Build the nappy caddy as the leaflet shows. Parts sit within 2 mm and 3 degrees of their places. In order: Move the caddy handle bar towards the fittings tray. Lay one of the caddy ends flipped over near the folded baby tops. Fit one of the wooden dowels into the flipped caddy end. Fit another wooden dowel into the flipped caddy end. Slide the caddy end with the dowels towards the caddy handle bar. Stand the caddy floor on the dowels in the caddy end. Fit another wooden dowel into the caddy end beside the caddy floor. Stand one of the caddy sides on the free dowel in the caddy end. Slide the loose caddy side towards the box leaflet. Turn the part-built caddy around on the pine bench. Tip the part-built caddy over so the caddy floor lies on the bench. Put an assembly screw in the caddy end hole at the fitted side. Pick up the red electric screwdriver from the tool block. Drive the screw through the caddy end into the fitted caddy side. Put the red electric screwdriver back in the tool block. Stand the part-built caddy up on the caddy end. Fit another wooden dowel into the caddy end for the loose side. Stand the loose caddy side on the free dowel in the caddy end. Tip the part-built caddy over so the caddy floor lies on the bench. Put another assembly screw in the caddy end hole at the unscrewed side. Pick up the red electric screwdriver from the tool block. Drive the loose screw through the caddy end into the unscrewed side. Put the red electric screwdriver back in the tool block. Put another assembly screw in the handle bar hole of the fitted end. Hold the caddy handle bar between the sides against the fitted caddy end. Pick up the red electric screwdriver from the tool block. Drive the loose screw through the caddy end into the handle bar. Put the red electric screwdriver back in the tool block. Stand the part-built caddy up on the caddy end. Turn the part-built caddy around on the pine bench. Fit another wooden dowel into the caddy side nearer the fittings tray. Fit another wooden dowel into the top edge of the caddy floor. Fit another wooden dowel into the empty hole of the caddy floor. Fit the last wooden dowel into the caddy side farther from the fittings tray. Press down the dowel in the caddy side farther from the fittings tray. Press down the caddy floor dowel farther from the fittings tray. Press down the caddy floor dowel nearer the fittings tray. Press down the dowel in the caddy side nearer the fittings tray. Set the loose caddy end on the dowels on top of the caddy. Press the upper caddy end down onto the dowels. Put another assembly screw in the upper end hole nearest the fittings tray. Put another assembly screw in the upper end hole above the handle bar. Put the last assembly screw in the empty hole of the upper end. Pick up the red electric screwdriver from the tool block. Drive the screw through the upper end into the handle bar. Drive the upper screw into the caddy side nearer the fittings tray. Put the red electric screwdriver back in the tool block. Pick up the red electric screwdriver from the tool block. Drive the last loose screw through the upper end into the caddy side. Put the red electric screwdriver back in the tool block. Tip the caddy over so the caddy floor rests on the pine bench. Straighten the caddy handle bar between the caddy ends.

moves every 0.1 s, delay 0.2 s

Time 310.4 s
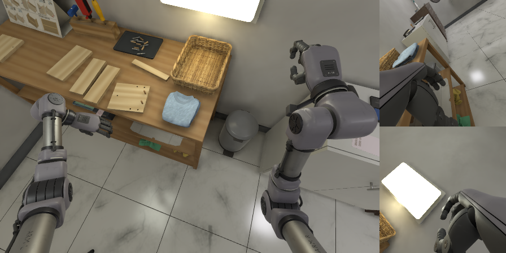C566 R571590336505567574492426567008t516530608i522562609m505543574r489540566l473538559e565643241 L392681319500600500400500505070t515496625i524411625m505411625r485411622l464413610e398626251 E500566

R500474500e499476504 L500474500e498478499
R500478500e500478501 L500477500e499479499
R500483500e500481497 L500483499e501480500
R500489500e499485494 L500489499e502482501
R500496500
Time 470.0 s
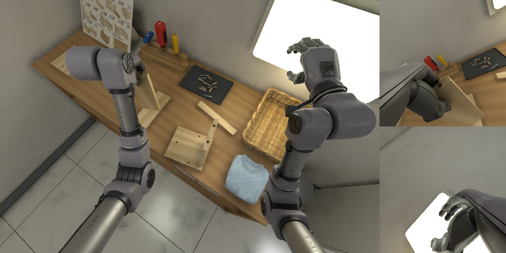C566 R571590336505567574492426567045t515517624i523577626m505577625r486578622l466578610e565643237 L453618345503600506473507404008t515465624i521442625m505443626r488444621l471447609e458627261 E500566

Li498526487l498502499 B432488478
Ll498502500 B430488477
Ll498501500 B429488477
Ll498501500 B428488477
Ll498502500 B431488477
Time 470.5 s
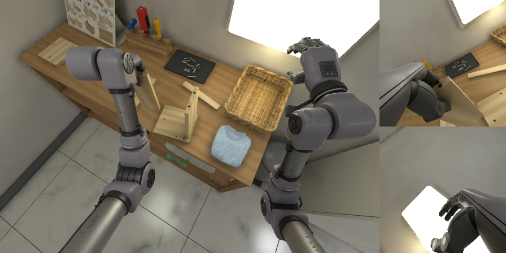C566 R571590336505567574492426567045t515517624i523577626m505577625r486578622l466578610e566643236 L453618345503600506473507404008t515465624i521442625m505443625r488444621l471447609e458627260 E500566

Ll498502500 B435489478
Ll498502500 B439489480
Ll498502499 B445490482
Lr500506498l498503499 B452491484
Ll498502499 B461493487
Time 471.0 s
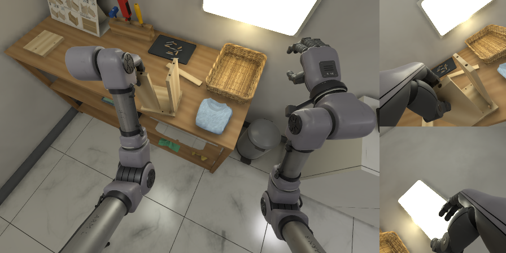C566 R571590336505567574492427567045t515517624i523577626m505577625r486578622l466578610e565643237 L453619345503600506473507404008t515465624i521442625m505443625r488444621l471447609e458627261 E500566

Lm500520488l497501500 B470495491
Ll497501500 B480496494
Ll497501500 B490498497
Ll497501500
Ll497501500
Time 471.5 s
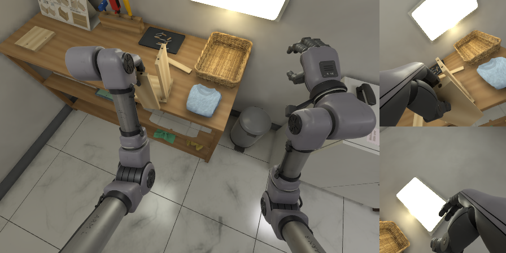C566 R571590336505567574492427567045t515517624i523577626m505577625r486578622l466578610e565643240 L453619345503600506473507404008t515465624i521442625m505443625r488444621l471447609e457627264 E500566

Ll497501500
Ll497502500
Ll497502500
Ll497502499
Ll497502499
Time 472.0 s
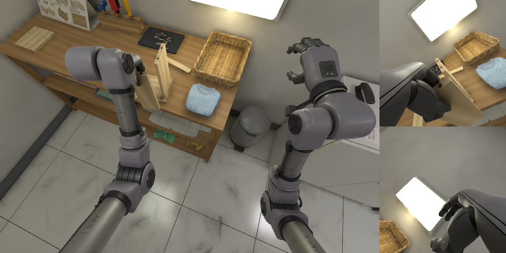C566 R571590336505567574492427567045t515517624i523577626m505577625r486578622l466578610e565643240 L453618345503600506473507404008t515465624i521442625m505443625r488444622l471447609e457627263 E500566

Ll497502500
Ll497500500
Lr501506497l497500500
L500499504l497502500
L501499515l497501500
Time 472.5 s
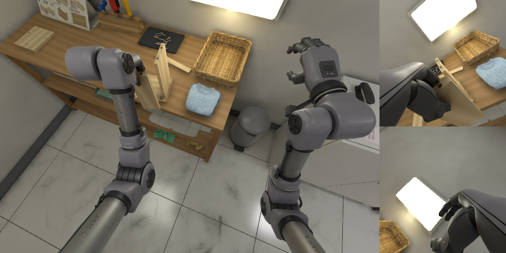C566 R571590336505567574492427567045t515517624i523577626m505577625r486578622l466578610e565643240 L453618345503600506473507404008t515465624i521442625m505443625r488444621l471446609e457627263 E500566

L502499527l497501500
L502499535500501500500m500521487l497502499
L501499535l497501500
L500499528l496501500
L500499518l496500500
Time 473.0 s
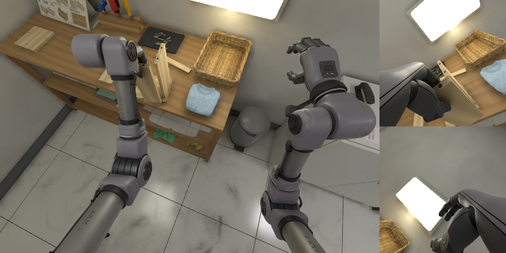C566 R571590336505567574492426567045t515517624i523577626m505577625r486578622l466578610e564643240 L454618358504600506472506404008t515466624i521442625m505443625r488444621l471447609e454620270 E500566

L500499509l496501500
Lr500505498l496501500
Li498525487l496500500
Ll496501500
L501501502l496501500
L503507509l496501500
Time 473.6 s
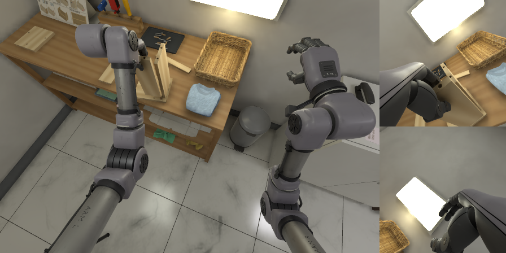C566 R571590336505567574492427567045t515517624i523577626m505577625r486578622l466578610e565643240 L454618363504600506473507404008t515466624i521442625m505443625r488444621l470446609e453617272 E500566

L505512514499500501500l496501500
L505513515l496501500
L504510512499500500500l496501500
L502506507l496501500
Lt505457476l496501500
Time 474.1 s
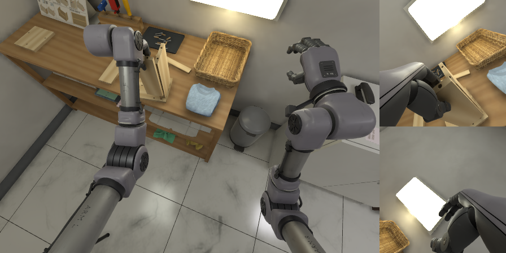C566 R571590336505567574492426567045t515517624i523577626m505577625r486578622l466578610e564643240 L456623368503600505472506404008t515466624i521442625m505443625r488444621l470446609e453615274 E500566

Ll496501500
Ll496501500
Ll496501500
Ll496501500
L500499500l496501500
Ll496501500
L500500500l496501500
L500502500l496501500
L500504500l496501500
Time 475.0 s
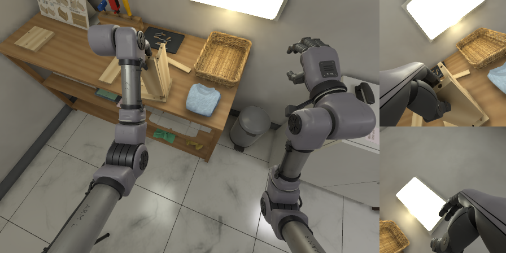C566 R571590336505567574492427567045t515517624i523577626m505577625r486578622l466578610e565643240 L456624369503600504472505404008t515466624i521442625m505443625r488444621l470446609e453615274 E500566

L500505500l496501500
L500506500
L500506500
L500506500
L500505501
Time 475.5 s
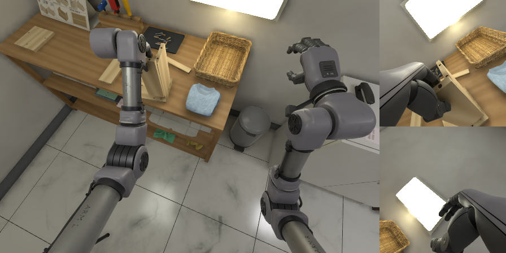C566 R571590336505567574492427567045t515517624i523577626m505577625r486578622l466578610e565643240 L456627369503600504472505404008t515466624i521442625m505443625r488444621l470446609e453616273 E500566

L500505501
L500506500
L500508499
L500508499
L500509499
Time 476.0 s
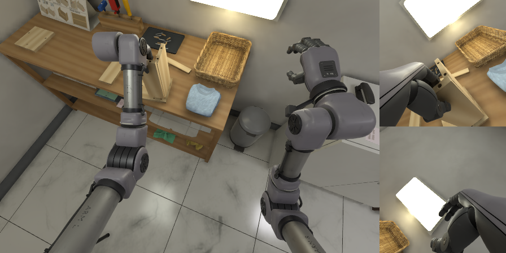C566 R571590336505567574492426567045t515517624i523577626m505577625r486578622l466578610e565643240 L456629369503600505473505404008t515466624i521442625m505443625r488444621l470446609e453617272 E500566

L500499499
hold
hold
L500498501
hold
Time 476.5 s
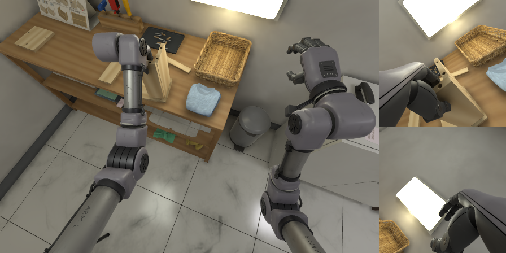C566 R571590336505567574492427567045t515517624i523577626m505577625r486578622l466578610e565643240 L456629369503600504472505404008t515466624i521442625m505443625r488444621l470446609e453617272 E500566

hold
Lt505460479i498522490l500501500
Lt503466484i499518492m500518489r500504498
Lt502474490i499514495m500516491
Lt500482494i499510497m500513493r500502499
Lt500486496i500507498m500510495r500501500l500499500
Lt500488497i500505498m500509496
L500501500t500490497i500504498m500507497r499500500
L500510500t500491497i500503498m500506497
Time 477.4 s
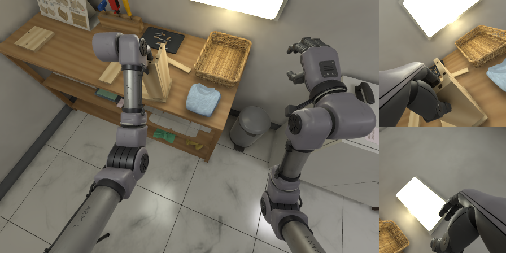C566 R571590336505567574492427567045t515517624i523577626m505577625r486578622l466578610e565643240 L456629369503600504472505404010t515468625i521442626m505443625r488443621l470446609e453617273 E500566

L500521500t500491498l500499500
L500529499498501500500t500492498i500503499m500505498
L500531498
L500526498l500499500
L500521499t501492498
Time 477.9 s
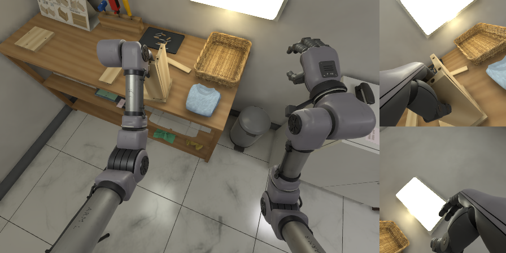C566 R571590336505567574492427567045t515517624i523577626m505577625r486578622l466578610e565643240 L456637370503600504472505404011t514469625i521442625m505443625r488443621l470444609e453619271 E500566

L500518498i500502500
L500519498m500504499l500499500
L500517497m500503499
hold
L500513496m500502500l500499500
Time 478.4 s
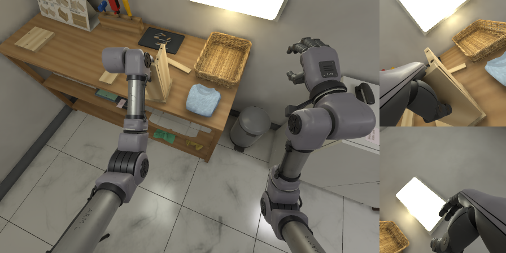C566 R571590336505567574492426567045t515517624i523577626m505577625r486578622l466578610e565643240 L456642370503600504472505404011t514470625i521443625m505445625r488443621l470443609e453621270 E500566

hold
L500514496t501493498
L500514494t500498500m500501500
L500514492t500501500i500499500m500500499
L501514492m500499499r500499500
L501514492t500501500i500498500m500499499r500498500l500499500
L500514492t500501500m500499500l500498500
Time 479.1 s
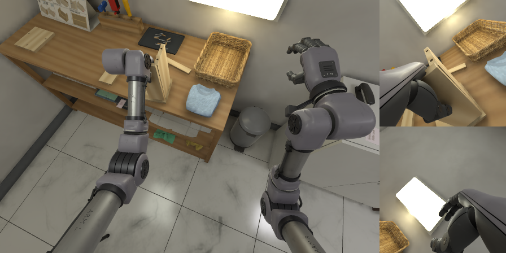C566 R571590336505567574492426567045t515517624i523577626m505577625r486578622l466578610e565643240 L456642369503600505472506404014t514471625i521442625m505444625r488443621l470442609e453622269 E500566

Lt500503500i500497500m500497500r500496500l499496500
Lt500505499i501493500m500492500r499492500l498492500
Li501492500m500490500r499491500l498491500
Lt501502499i501493500
Lt501500500l499496500
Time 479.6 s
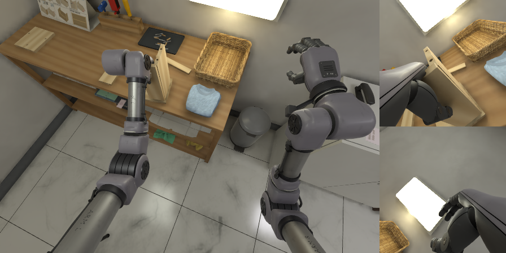C566 R571590336505567574492426567045t515517624i523577626m505577625r486578622l466578610e565643240 L456642369503600505472506404025t514476624i522435625m505436625r488435621l468435609e453622268 E500566

Lm500498500
Lt500499500
hold
L501516496
L501519497
L501522497
L501524496498500500500
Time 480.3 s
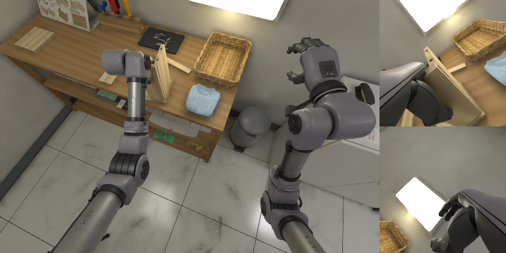C566 R571590336505567574492426567045t515517624i523577626m505577625r486578622l466578610e565643240 L456642369503600505472506404029t515475624i522432625m505432625r487432621l467431609e453622268 E500566

L501525495
L501526493
L501527492
L502527491t500499500
L502526491
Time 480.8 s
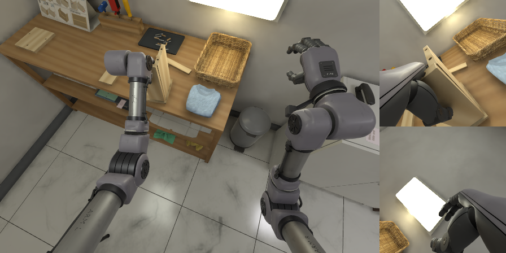C566 R571590336505567574492426567045t515517624i523577626m505577625r486578622l466578610e565643240 L456644371502600506473506404029t515475624i522432625m505432625r487432621l467431609e453622268 E500566

hold
hold
L501527490t500498500
L501528488
L501529486
L501530486t500498500
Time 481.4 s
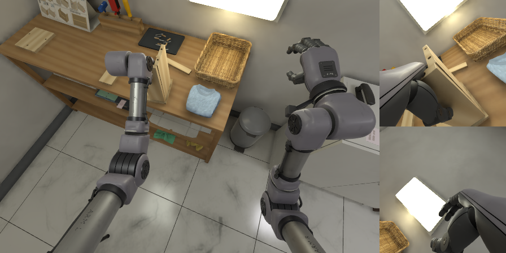C566 R571590336505567574492426567045t515517624i523577626m505577625r486578622l466578610e565643240 L456644371502600506473507404029t515475624i522432625m505432625r487432621l467431609e453622268 E500566

L501530487t500498500
L502530488
L502531488
hold
hold
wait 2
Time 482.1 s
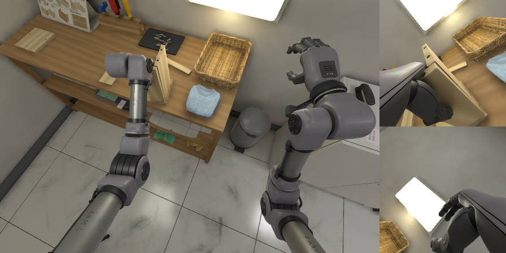C566 R571590336505567574492426567045t515517624i523577626m505577625r486578622l466578610e565643240 L456645370502600506473507404028t515475625i522432625m505432625r487432621l467431609e453623267 E500566

L502532487
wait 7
Lt500499499
hold
hold
hold
L501515493498501500500t500503500i500496500m500496500r500495501l499496500
L500498498500500500500t500504500
L500482500r500496500
L500467500500500499500
L500457500
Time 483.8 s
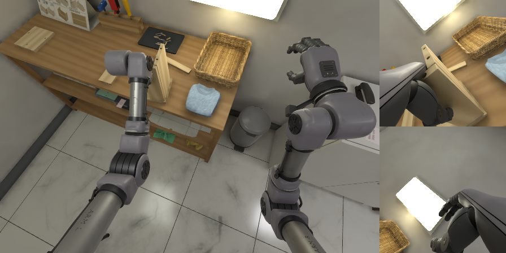C566 R571590336505567574492427567045t515517624i523577626m505577625r486578622l466578610e564643241 L456641370501600506473506404035t515478624i523428625m505428625r487428622l467427609e453621270 E500566

L501457499499501499500
L501462498
L500468498498500499500
L500476499
L500483499
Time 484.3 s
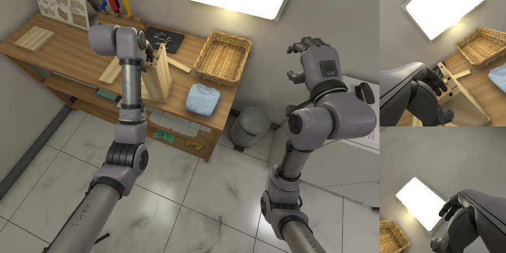C566 R571590336505567574492426567045t515517624i523577626m505577625r486578622l466578610e565643241 L456621369502600504472505404036t515479624i523428625m505428625r487427621l466427609e454613275 E500566

L501491499
hold
hold
hold
L493493492500508500500
L486486482500516501500
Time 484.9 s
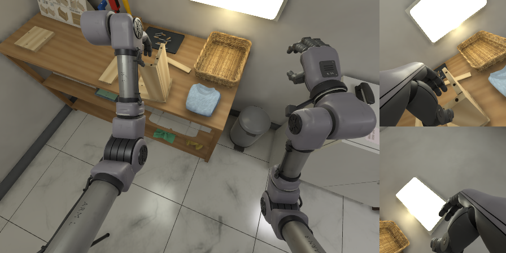C566 R571590336505567574492427567045t515517624i523577626m505577625r486578622l466578610e565643241 L456616369503600504472504404036t515479624i523428625m505428625r487427621l466427609e454610277 E500566

L477485473500523501500
L474494469499527501500
L472507467499528501500
L473517466499528501500
L473529466499528501500
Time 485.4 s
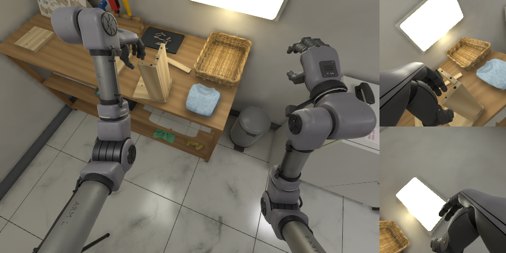C566 R571590336505567574492427567045t515517624i523577626m505577625r486578622l466578610e565643240 L447612358502600503442503419036t515479624i523428625m505428625r487427621l466427609e439614276 E500566

L473540467499529501500
L475548469499526500500
L477552472499524500500
L480553475499521500500
L482555477499520501500
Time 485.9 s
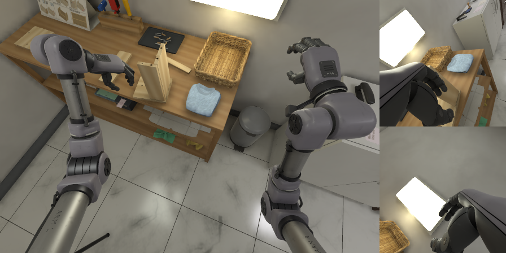C566 R571590336505567574492427567045t515517624i523577626m505577625r486578622l466578610e565643240 L434629342501600501411502454036t515479624i523428625m505428625r487427621l466427609e420625265 E500566

L483555479499518501500
L484556481499516501500
L487551484499513500500
L489545486500511500500
L492534490500508500500
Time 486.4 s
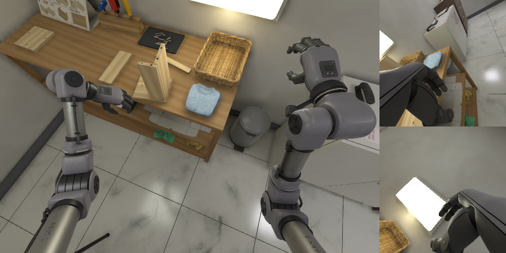C566 R571590336505567574492427567045t515517624i523577626m505577625r486578622l466578610e565643240 L425657331500600500401500485036t515479624i523428625m505428625r487427621l466427609e414632255 E500566

L495526493500506501500
L498514497
hold
hold
L500500500500500500500
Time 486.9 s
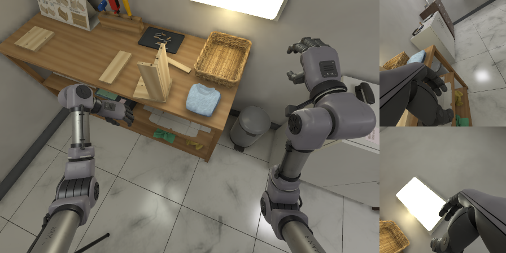C566 R571590336505567574492427567045t515517624i523577626m505577625r486578622l466578610e565643240 L422671328500600500400500496036t515479624i523428625m505428625r487427621l466427609e414633253 E500566

L500500500
B502504498
B506510494
B511519490
B516526486
B520534482
